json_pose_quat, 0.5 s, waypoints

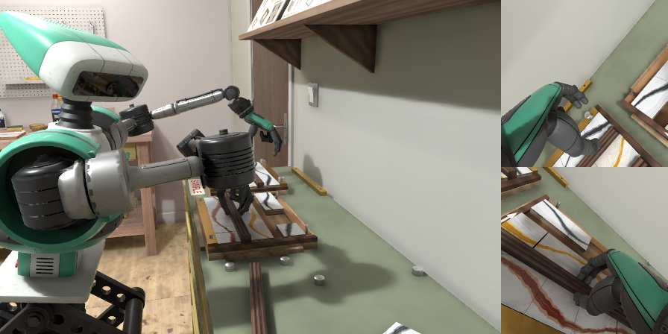R 416 147 69, 0 -2 -100, 100 0 0, 20, tips 16 30 124, 24 64 125, 7 65 125, -10 42 56, -22 42 51. L 564 400 171, -1 1 -100, -95 32 1, 64, tips 15 -8 124, 24 -87 125, 6 -87 125, -10 -40 66, -21 -39 60. Base. Camera 242 -888 463, 20 95 -25, 98 -22 -2
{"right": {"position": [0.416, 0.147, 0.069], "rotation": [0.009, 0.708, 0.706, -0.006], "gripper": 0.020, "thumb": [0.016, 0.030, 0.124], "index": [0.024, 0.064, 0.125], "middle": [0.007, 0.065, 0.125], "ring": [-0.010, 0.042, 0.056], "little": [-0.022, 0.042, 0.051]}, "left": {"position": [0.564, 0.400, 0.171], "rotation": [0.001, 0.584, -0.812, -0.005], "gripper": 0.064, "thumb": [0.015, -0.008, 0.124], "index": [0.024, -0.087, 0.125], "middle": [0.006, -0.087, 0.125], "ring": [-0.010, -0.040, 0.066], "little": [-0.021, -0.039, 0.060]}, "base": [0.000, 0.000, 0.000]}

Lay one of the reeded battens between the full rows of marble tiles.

{"right": {"position": [0.415, 0.147, 0.072], "rotation": [0.010, 0.708, 0.706, -0.009], "gripper": 0.028, "thumb": [0.015, 0.024, 0.124], "index": [0.024, 0.069, 0.125], "middle": [0.007, 0.069, 0.126], "ring": [-0.010, 0.041, 0.057], "little": [-0.021, 0.042, 0.051]}, "left": {"gripper": 0.065, "thumb": [0.015, -0.009, 0.124], "index": [0.024, -0.086, 0.125], "middle": [0.007, -0.086, 0.125]}}
